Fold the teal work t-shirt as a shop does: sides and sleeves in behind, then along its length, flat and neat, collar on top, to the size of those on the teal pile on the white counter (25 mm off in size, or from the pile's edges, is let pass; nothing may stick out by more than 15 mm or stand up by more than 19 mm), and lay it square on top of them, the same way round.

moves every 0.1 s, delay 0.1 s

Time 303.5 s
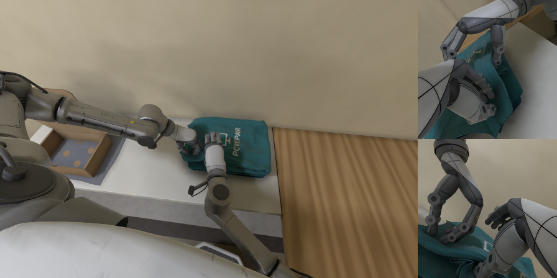C553 R502653355497569572497428569085t510500634i525601635m506601635r489602631e561648236 L482662356509600501400509496010t517462634i525437635m507435635r489441631e384568330 E520553

hold
hold
hold
R502498501
R502494501t500499500
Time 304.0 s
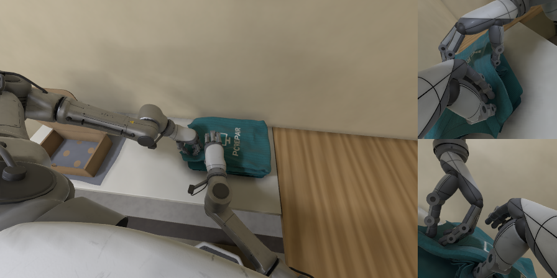C553 R502653355497569572497428569087t510499634i525601635m506602635r489602631e561648236 L482662356509600501400509496010t517462634i525437635m507435635r489441631e384568330 E520553

R501492500t500501500
R500491497
R500491493
R500492489t500502500
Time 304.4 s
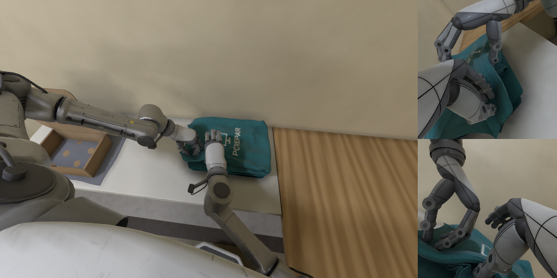C553 R502650354497569573497427569086t510499634i525601635m506602635r489602631e561648235 L482662356509600500400509496010t517462634i525437635m507435635r489441631e384568330 E520553

R499494487498500500500t500501500
R498495486496500500500 L499501499
R498495485495500500500 L499496499
R498494486495500500500e498501495 L499491499
